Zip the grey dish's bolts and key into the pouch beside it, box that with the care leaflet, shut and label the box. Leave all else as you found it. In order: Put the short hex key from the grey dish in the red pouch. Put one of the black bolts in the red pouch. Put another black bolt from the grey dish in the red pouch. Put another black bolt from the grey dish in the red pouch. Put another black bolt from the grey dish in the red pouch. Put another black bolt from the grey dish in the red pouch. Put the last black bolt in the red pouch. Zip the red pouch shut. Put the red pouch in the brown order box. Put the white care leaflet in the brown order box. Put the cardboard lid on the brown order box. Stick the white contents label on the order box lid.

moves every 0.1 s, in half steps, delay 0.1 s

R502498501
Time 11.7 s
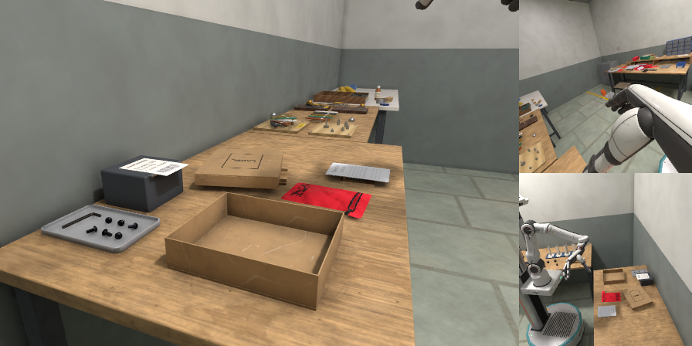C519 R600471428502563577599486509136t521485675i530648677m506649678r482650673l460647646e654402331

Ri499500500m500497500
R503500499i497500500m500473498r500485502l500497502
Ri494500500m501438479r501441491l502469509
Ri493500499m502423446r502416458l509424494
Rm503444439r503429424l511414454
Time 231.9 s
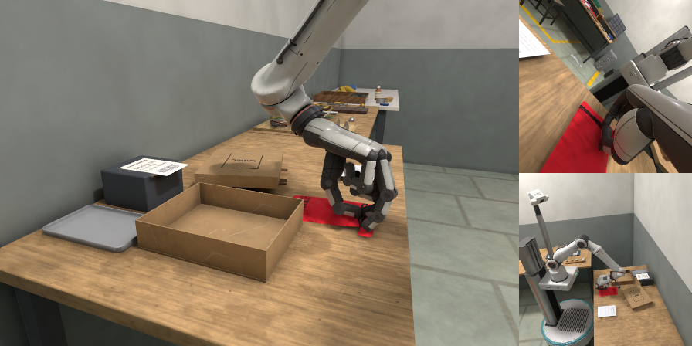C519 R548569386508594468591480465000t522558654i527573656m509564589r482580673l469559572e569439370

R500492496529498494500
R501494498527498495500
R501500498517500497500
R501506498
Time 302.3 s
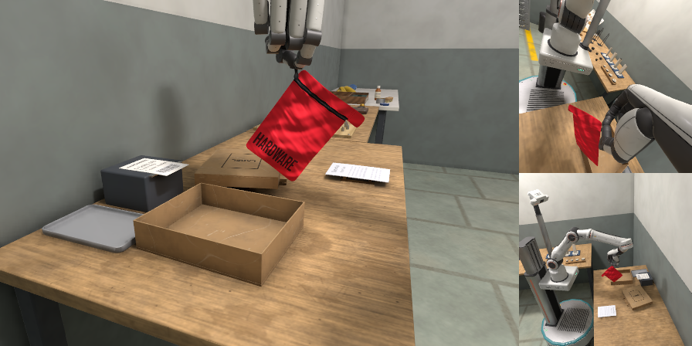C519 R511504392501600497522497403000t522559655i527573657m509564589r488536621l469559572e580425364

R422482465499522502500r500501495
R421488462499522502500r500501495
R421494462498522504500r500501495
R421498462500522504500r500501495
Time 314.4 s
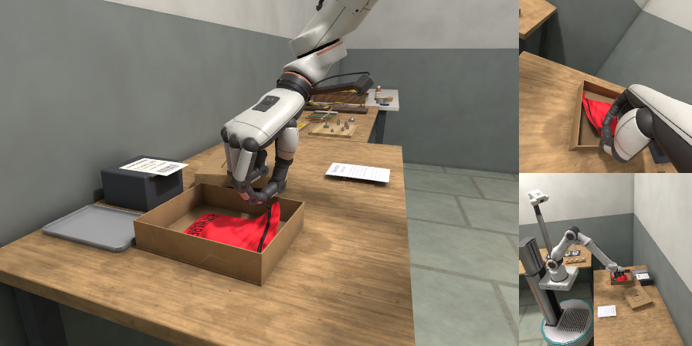C519 R502559381497600498422496437000t522559655i527574657m509563592r487548595l470558574e584421363

Rt505483501i498518499r499506501
Rt501488500i498511500m500500503r500502500
Rt499497500i500502501m500500501r500502500
Rt498502500
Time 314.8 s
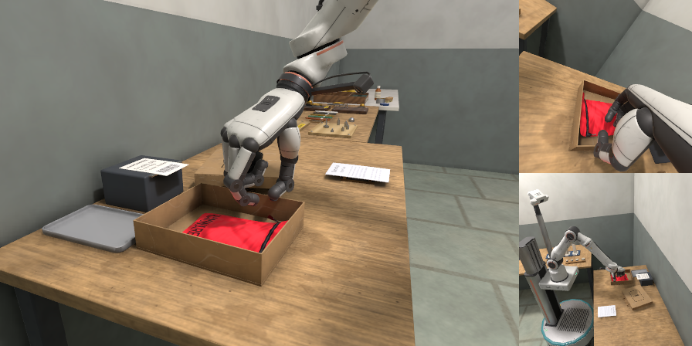C519 R502559381497600498422496437010t525544655i525589656m509562605r486555596l470555585e584421363

Rr500502499
Rt500502500
hold
Rr500501499
hold
R502496501
R502490501
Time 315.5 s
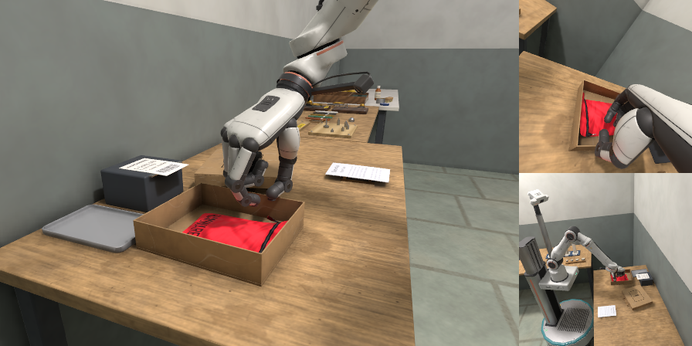C519 R502559381497600498422496437006t524547655i525587657m509562606r486557594l470555585e584421363

R503484499
R503476499
R503466499
R502456501
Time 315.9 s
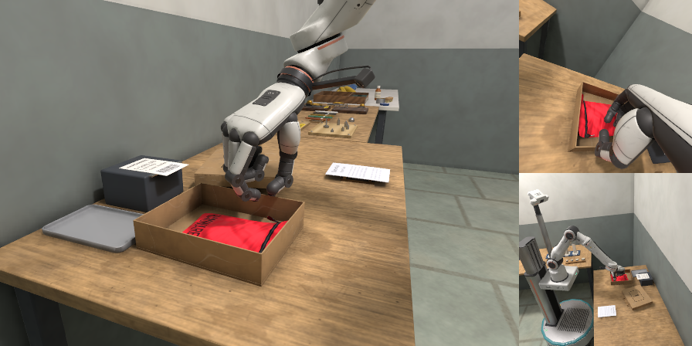C519 R503555381497600498422496437006t524547655i525587657m509562606r486557594l470555585e586419362

R502452501
R503462499
R503480499
hold
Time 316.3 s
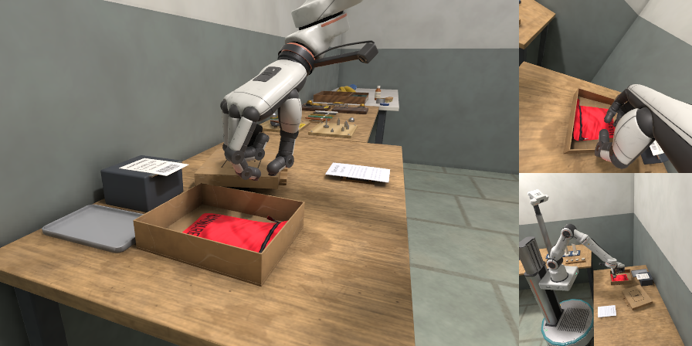C519 R503546381497600498422496437006t524547655i525587657m509562606r486557594l470555585e589416359

hold
hold
hold
Rt500499502i499501503
Rt500490511i498514514m499499513r499498507l500500501
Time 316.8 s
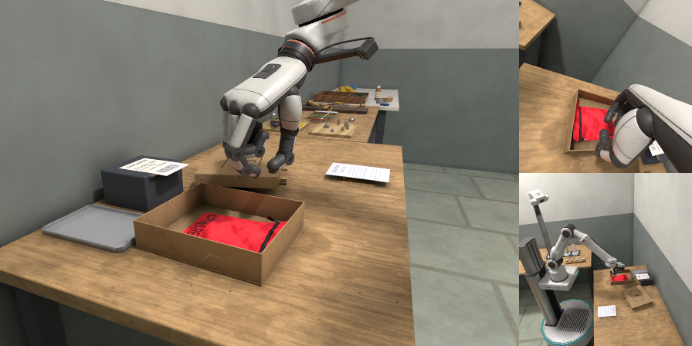C519 R503546381497600498422496437007t524547655i525588658m509562606r486557594l470555585e589416359

Rt499469521i498535521m497518547r499501534l502496518
Rt500451520i503551516m496558567r495537570l499513553
Rt498450508i503543504m497577555r496579569l491557566
Rt498468499i506520499m499560524r497581541l488587542
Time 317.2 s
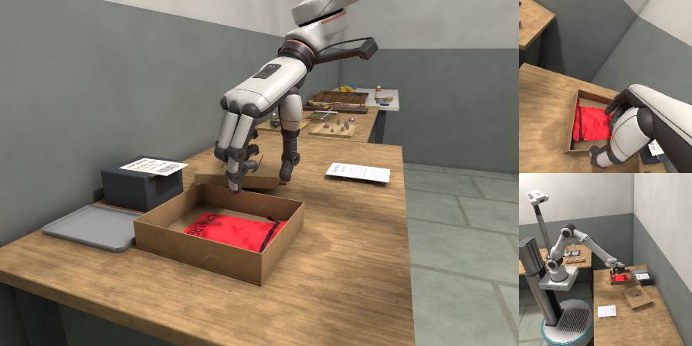C519 R503546381497600498422496437106t524499678i526641679m505612675r482590665l469569640e589416359

Rt498485497i504508498m501530503r501551509l491575508
Rm501516499r501521498l499533494
Rr500513498l501512495
R505498504t500505502i500498501m500498500r500501499l501500500
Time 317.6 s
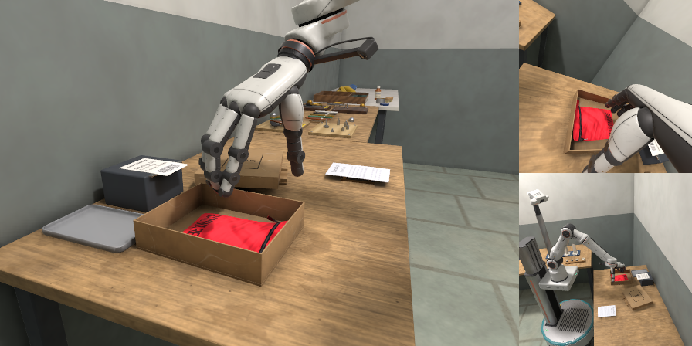C519 R503546381497600498422496437136t522484675i530647677m506647678r482645673l461641649e589416359

R521498521500496500500i500495501m500495500
R539496543500494500500t500505501r500496500
R556496563500492500500t500505501i500496500m500497500r500497500
R567496572500488500500i501500500m500499500
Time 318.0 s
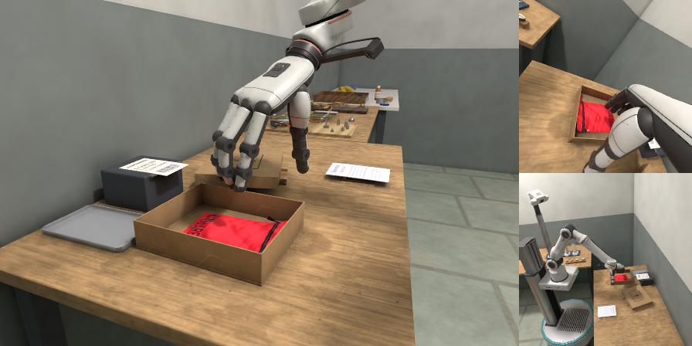C519 R510546390497600498425496434131t522490676i529642678m506642678r482643673l461641649e592416363

R572498577498488499500t499500500i500499500m500498500r500499500
R570500576499488497500i500501500m499500500
R570504576501486498500t500501500i500497500m500499500
R570504576501486498500t500499500i500499500
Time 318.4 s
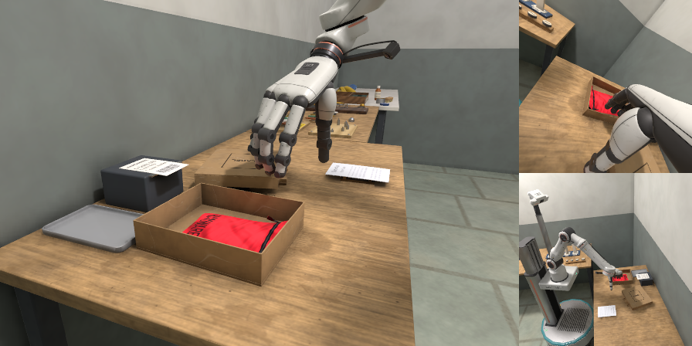C519 R525546406496600496432495427128t521491677i530641678m505641678r482641673l461641649e596419372

R571504578502484496500t500501500i500501500
R570506576502484496500t500505501i500499500m500498500
R572508577504484497500t500499500i500501500m500500499
R570508576504484497500t500501500i500498500m500499500
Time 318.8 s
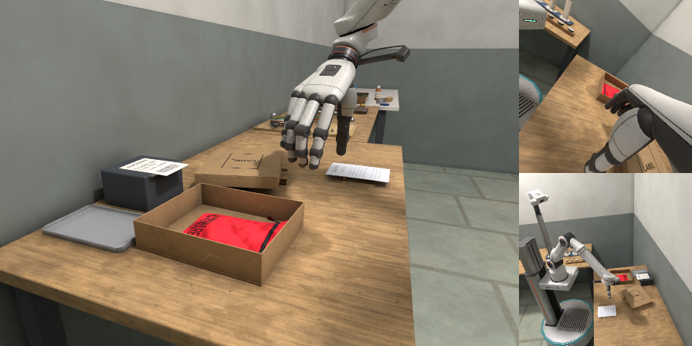C519 R541547423497600497441495419124t521494678i530640679m506639678r482641673l461641649e599425382

R568508575504482497500t500499499i500501499m500501500
R568510575504482497500t500501500i500499500
R568512575504482497500t500504500i500499500m500499500
R566512571504480495500t500505501i500497501m500498500
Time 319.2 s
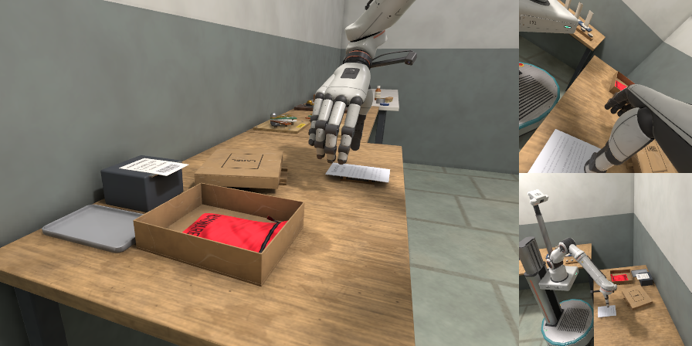C519 R557550440497600498453497412125t521494677i530640678m506640678r482641673l461641649e603433392

R555512557504484495500
R540510541504488495500t500497499i500502500m500502500
R521504521504494497500i500503499m500502500
hold
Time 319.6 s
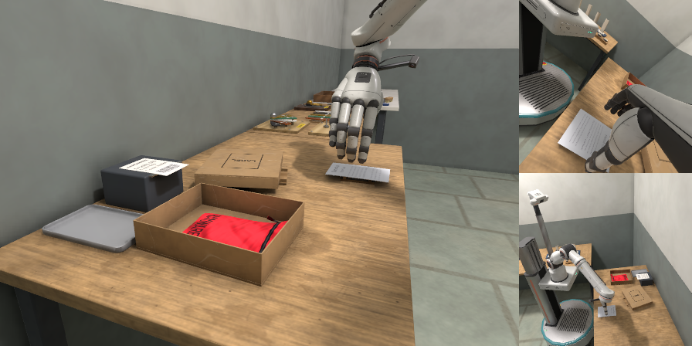C519 R566552450499600499461499408124t521495677i530639679m506640678r482641673l461641649e604439397

hold
hold
hold
hold
R498518499
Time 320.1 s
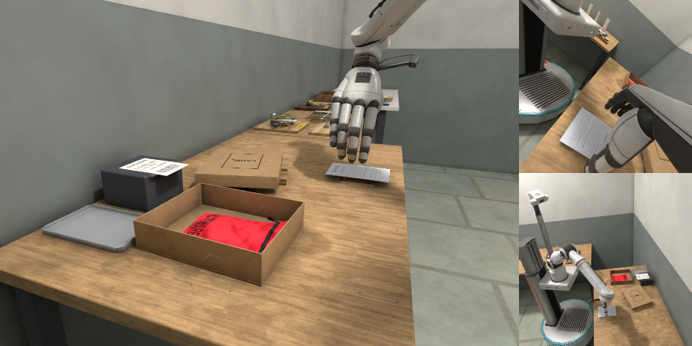C519 R566552450500600500461500408126t521493677i530640678m506640678r482641673l461641649e604438397

R498536499
R499544497500498500500
R499536497
R501530498503500499500
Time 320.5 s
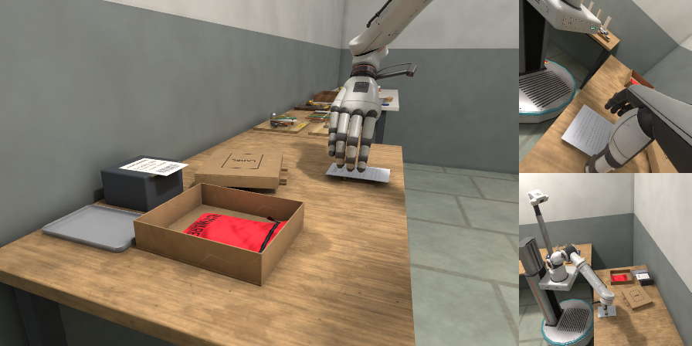C519 R565560450500600499462499407126t521493677i530640678m506640678r482641673l461641649e603443400

R501522498
R501516498
R501514498
R501510498
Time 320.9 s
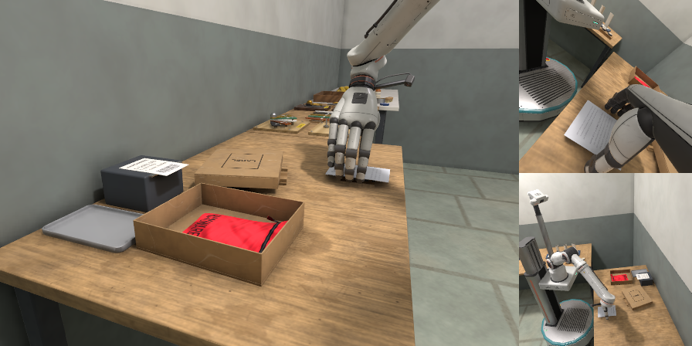C519 R565565450501600500462501408126t521493677i530640678m506640678r482641673l461641649e602445401

hold
hold
hold
hold
Rt500502500i500497500m500497500r500498500l500498501
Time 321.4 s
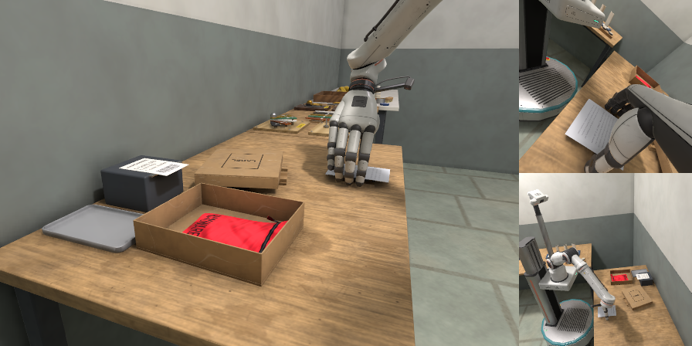C519 R565566450500600500462501408126t521493677i530640678m506640678r482641673l461641649e602445401

Rt500508500i500491500m500491500r500492500l500493503
Rt500511500i500488500m500488500r500489500l500490504
Rt500511500i500488500m500488500r500489500l500491504
Rt500509500i500495500m500495500r500490500l500494503
Rt500498500i500499500m500499500r500496500l500496502
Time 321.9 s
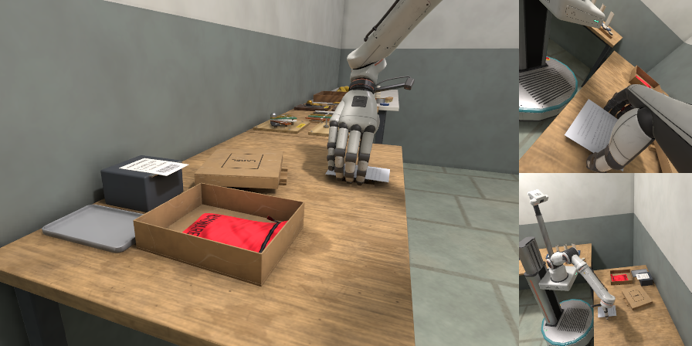C519 R565566450500600500462501408102t521504677i530627678m506627678r482629673l461630654e602445401

Rt500502500i500499500r500495500l500495501
Rt500506500i500495500m500497500r500499500l500499500
hold
Rt500507500i500495500m500497500r500499500
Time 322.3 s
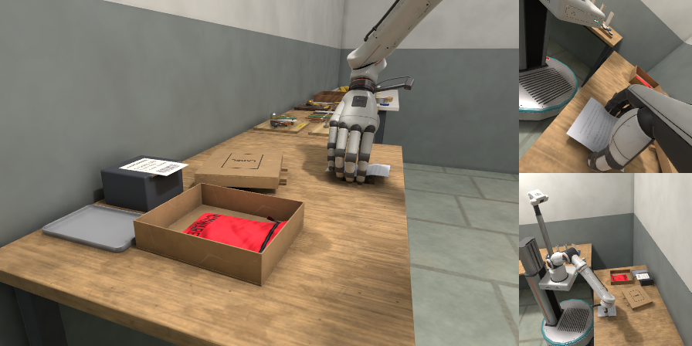C519 R565566450500600500462501408095t521508677i530624678m506626678r483624673l461626655e602445401

Rt500506500i500496500m500496500r500499500
hold
Ri500499500m500498500
Rt500499500i500501500
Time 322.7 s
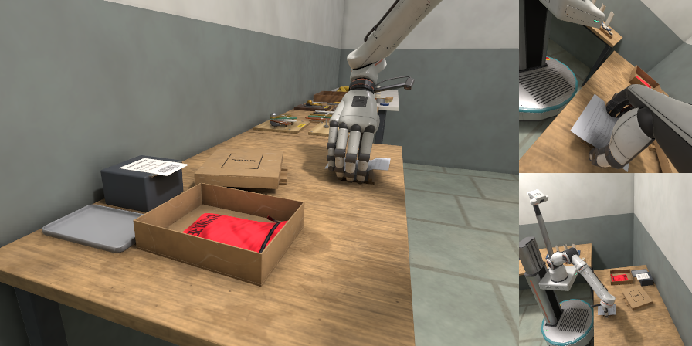C519 R565566450500600500462501408084t521515677i530620678m506621678r483624673l461627655e602445401

Rm500501500
R501496498t500496500i500503500m500502500
R501488498i500502500
R501476498
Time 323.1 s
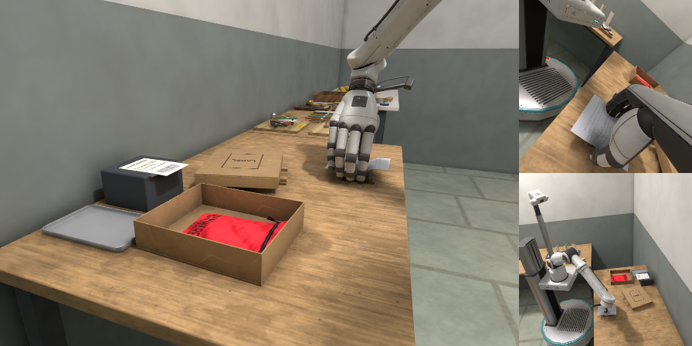C519 R565565450500600500462501408089t521513677i530622678m506623678r483624673l461627655e602444400

R501464498
R499452497
R495442496
R494438490
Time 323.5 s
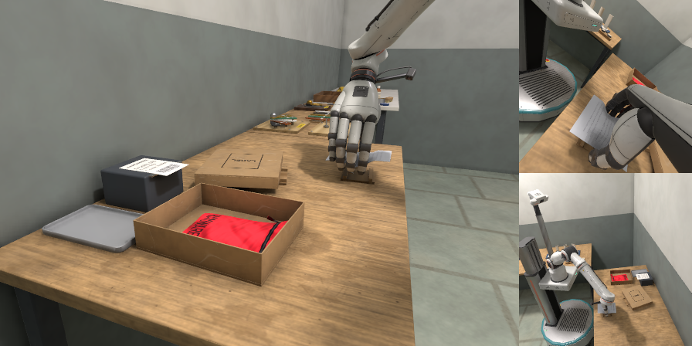C519 R565557450500600501462501408090t521511677i530623678m506623678r483624673l461627655e603439397

R478450472498500499500
R457470451496502498500
R443486439496504498500
R439492433496502498500
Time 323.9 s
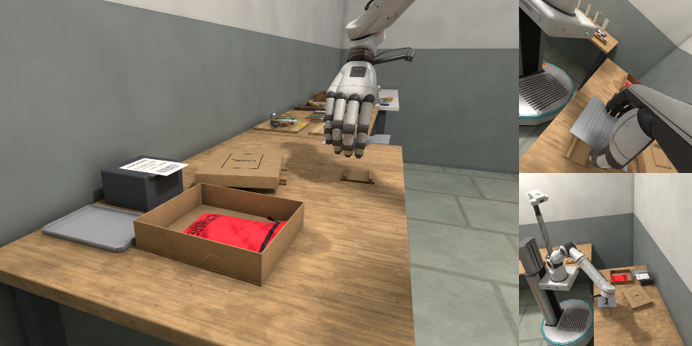C519 R558548443501600500461500408091t521511677i530623678m506623678r483624673l461627655e601433391

R438494430496502498500
R436496429
R437496432497502501500
R437498432
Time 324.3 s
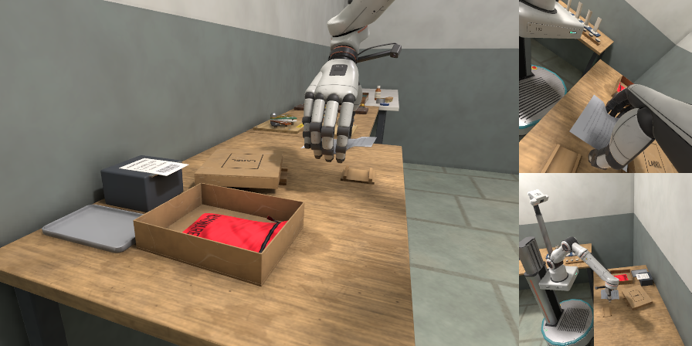C519 R544547428503600498460500409091t521511677i530623678m506623678r483624673l461627655e595429384

R437496432
R437496432
R439498433500502500500
R439498433
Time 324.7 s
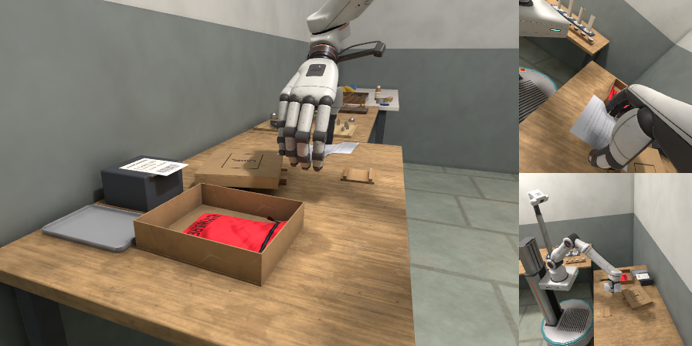C519 R530547413503600498459499409091t521511677i530623678m506623678r483624673l461627655e589427377

R438498430
R437498432
R439498433501500503500
R439500433
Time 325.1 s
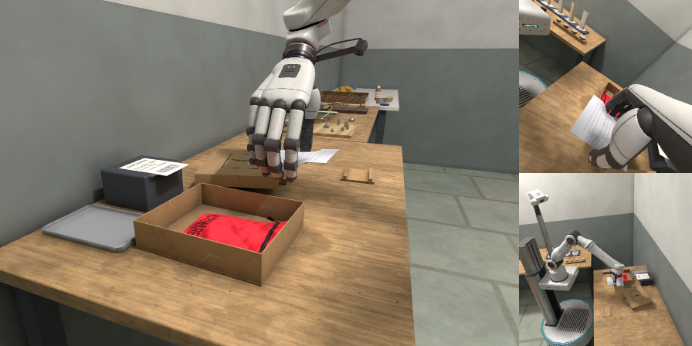C519 R515547398504600498458500409091t521511677i530623678m506623678r483624673l461627655e583426371

R441500434500500504500
R439500433500500504500
R439500433500500504500
R441500434500502504500
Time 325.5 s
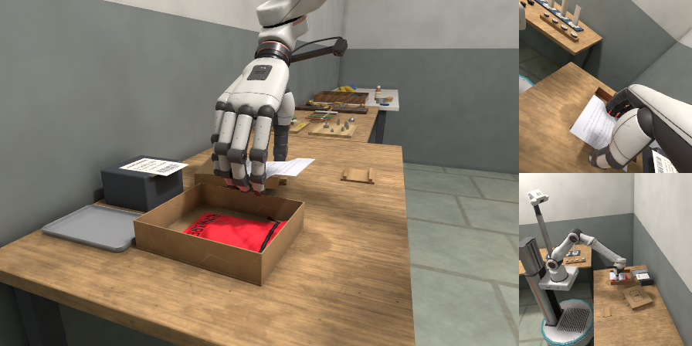C519 R501547384503600500459501409091t521511677i530623678m506623678r483624673l461627655e578426364

R451500445500502504500
R463500458
R480500477500500504500
hold
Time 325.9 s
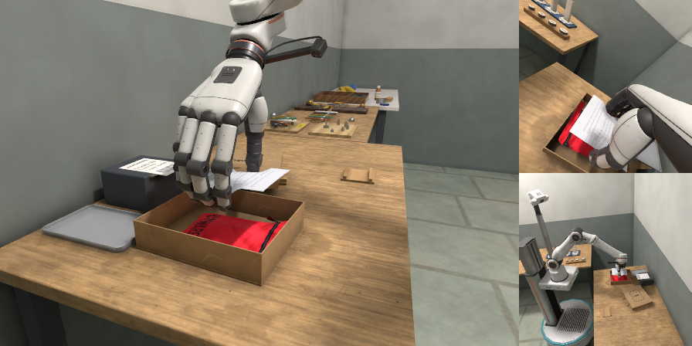C519 R491548373501600500458501409091t521511677i530623678m506623678r483624673l461627655e574427360

hold
hold
R502498501
hold
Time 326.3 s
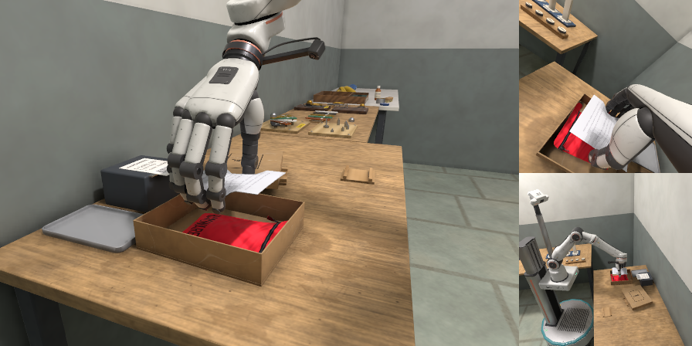C519 R490548372500600500458500409091t521511677i530623678m506623678r483624673l461627655e574427360

R498506504
R493522510
R492534512
R496534509
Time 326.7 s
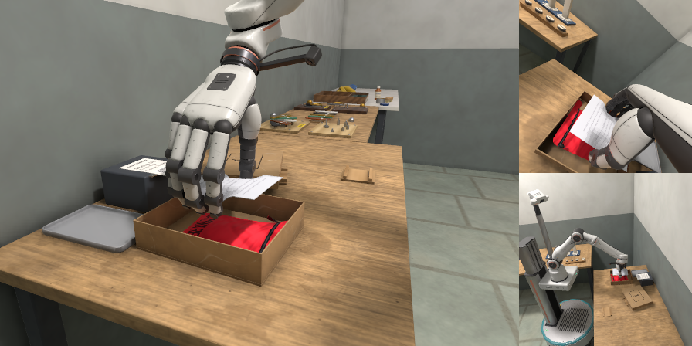C519 R489552374500600500458500409091t521511677i530623678m506623678r483624673l461627655e572430362

R498530504
R502528501
R502526501
R503524499
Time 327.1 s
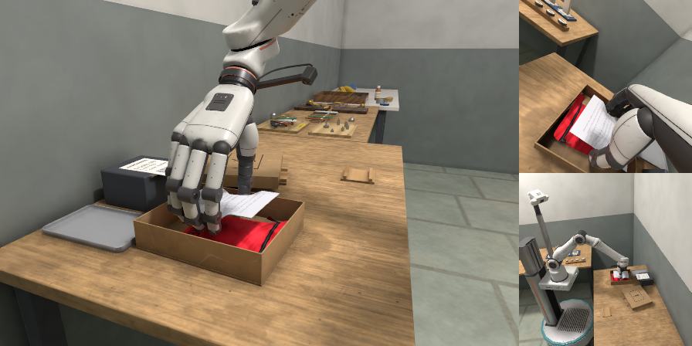C519 R489559375500600500458500409091t521511677i530623678m506623678r483624673l461627655e569434364

R503518499
R503508499
hold
hold
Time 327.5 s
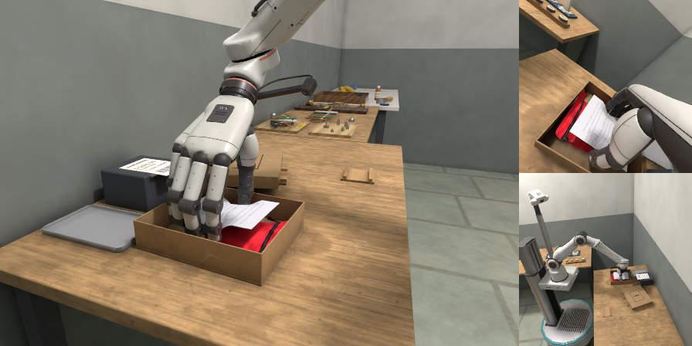C519 R489562375500600500458500409091t521511677i530623678m506623678r483624673l461627655e569435364

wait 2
Rt500499500r500501500
Rt500496500i500503500m500503500r500504500l500503499
Rt500492500i500507500m500507500r500507500l500504499
Rt500492500i500508500m500507500r500507500l500506498
Rm500505500
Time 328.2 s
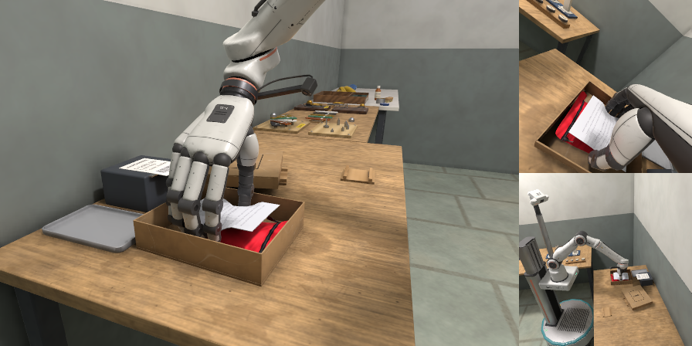C519 R489562375500600500458500409101t521505677i530628678m506628678r482629673l461631654e569435364

hold
hold
hold
hold
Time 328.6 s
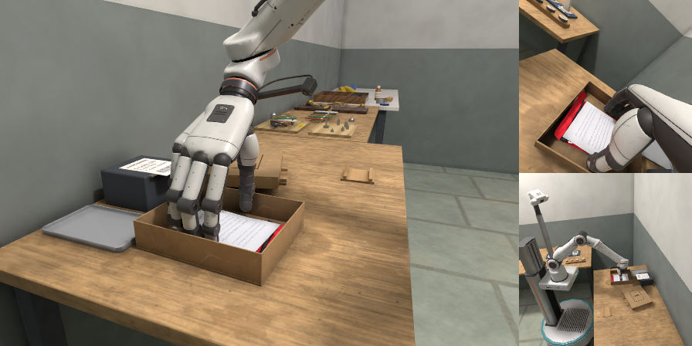C519 R489562375500600500458500409108t521502677i530631678m506631678r482632673l461631653e569435364

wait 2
R502494501
R502490501
R502488501
R503490499
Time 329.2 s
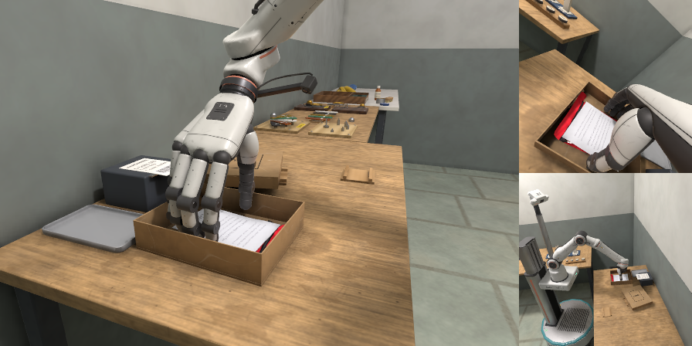C519 R488561375500600500458500409108t521502677i530631678m506631678r482632673l461631653e569434364

hold
hold
hold
R524496487500502500500
R548496474500506500500
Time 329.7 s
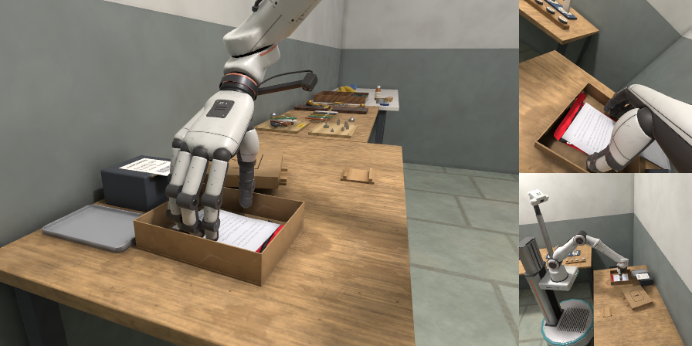C519 R489560374500600500457500409108t521502677i530631678m506631678r482632673l461631653e570432363

R561496469500506500500
R562496468500506500500
R555498473500506500500
R546498478498506499500
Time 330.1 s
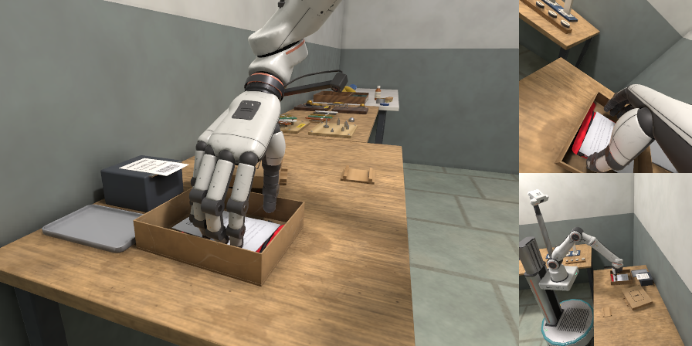C519 R502560367500600501453500412108t521502677i530631678m506631678r482632673l461631653e578423359

R538498481498508499500
R535498479500512500500
R534498474500514500500
R537498469498514499500
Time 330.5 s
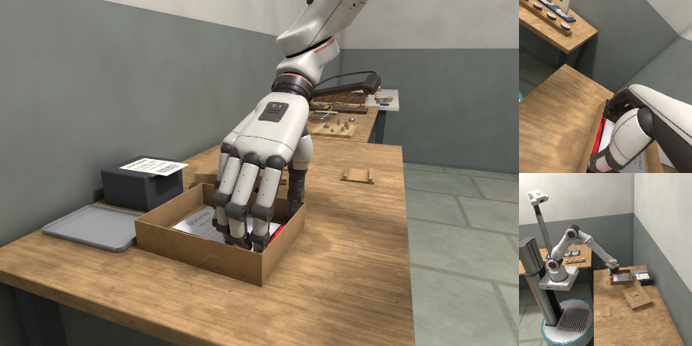C519 R510560363500600500446500416108t521502677i530631678m506631678r482632673l461631653e584418356

R537498469498514499500
R534498470500514500500
R533498469500514500500
R533498469500514500500
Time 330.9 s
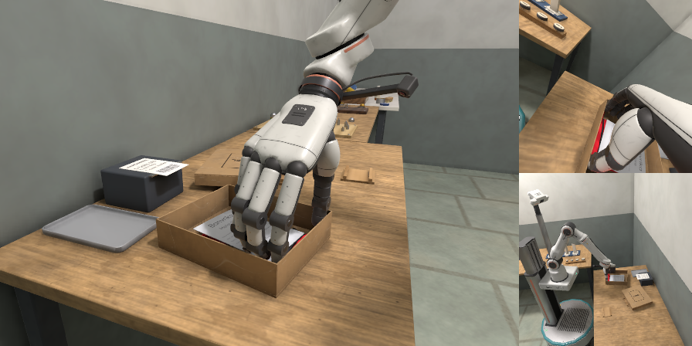C519 R517560356500600500437500422108t521502677i530631678m506631678r482632673l461631653e590413351

R530498470500512500500
R524498474500510500500
R514500485
hold
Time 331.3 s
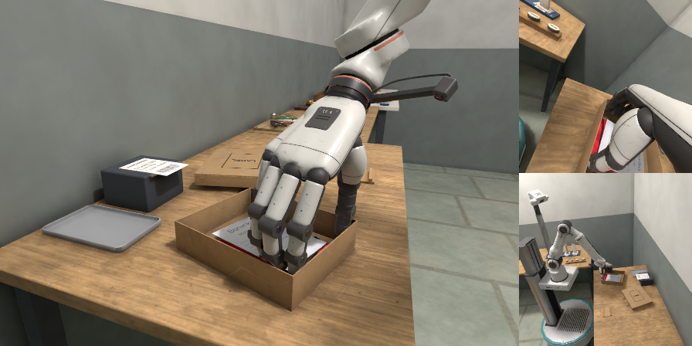C519 R522559350500600501430500428108t521502677i530631678m506631678r482632673l461631653e594410348

R502500501498500499500
R502498501
hold
R502496501
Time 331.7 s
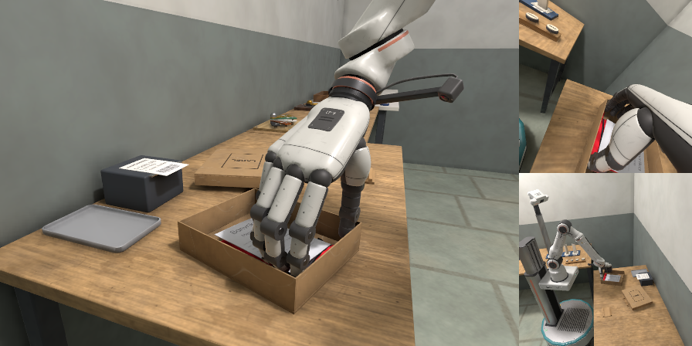C519 R522560349500600500430500428108t521502677i530631678m506631678r482632673l461631653e594410348

R496486505
R491472509
R492452507
R496436505
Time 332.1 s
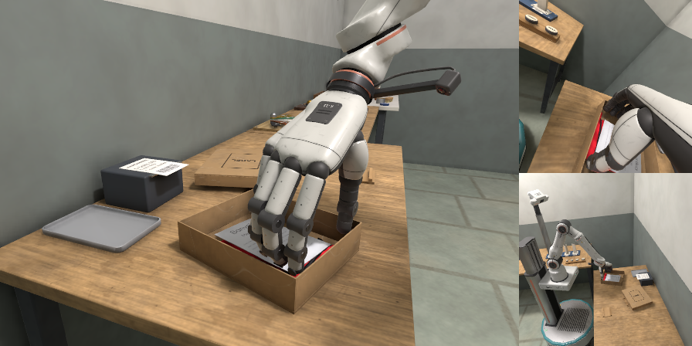C519 R521555351500600500430500428108t521502677i530631678m506631678r482632673l461631653e597409347

R498428504
R500434504
R501460503
hold
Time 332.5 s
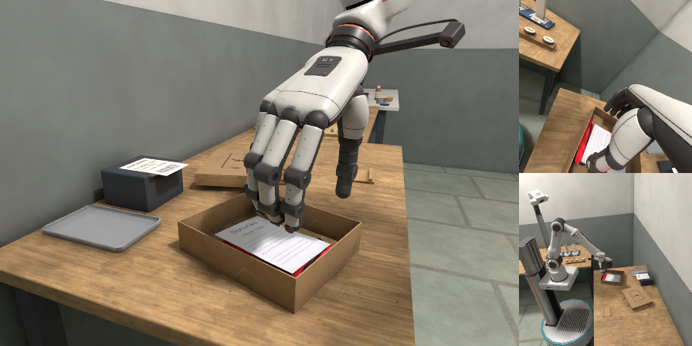C519 R520541351499600500430500428108t521502677i530631678m506631678r482632673l461631653e605405342

R500500500
hold
hold
Rt500498500i501503501m500501500r500498500
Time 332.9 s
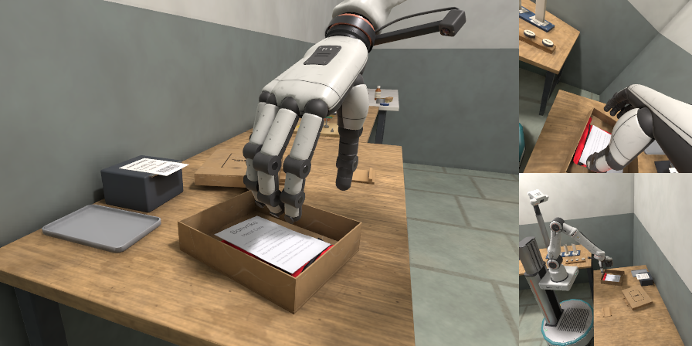C519 R520541351500600500430500428108t521502677i530631678m506631678r482632673l461631653e605405342

Rt500492500i502508501m501506500r500477496l501492502
Rt500487500i503509501m502512501r501445475l505455499
Rt500486498i503509499m503515500r503433442l510426469
Rt500490498i502508498m502512499r503453428l507437435
Ri501507498r502482449l504473438
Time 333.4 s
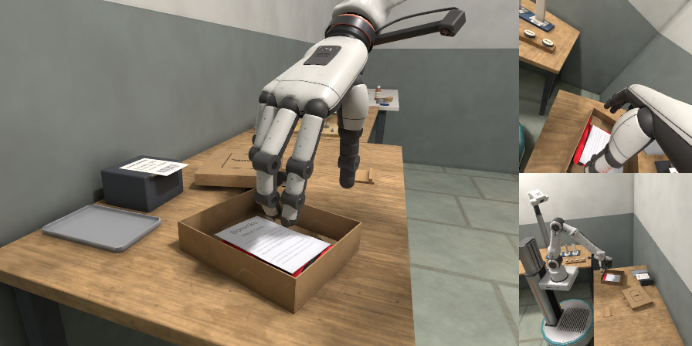C519 R520541351500600500430500428135t521488676i533643678m508645678r484565630l469565639e605405342

Rm500503500l499500466
Rr500500496l500502491
Rt501505501i500497501m500498500r500500499l500501494
R500486504500496500500t500513502i500489501m500492500
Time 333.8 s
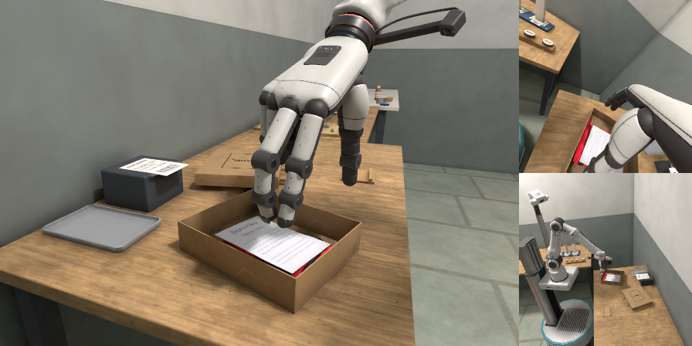C519 R520541351500600500430500428136t521484675i534649677m509650678r486557595l469555589e605405342

R495468511500492500500t500517501i500485501m500488500r500500499
R490450515500490500500t500514500i500487500m500487500
R490440520500486500500t500511500i500489500m500488500
R490438520500484500500t500512500i500488500m500488500
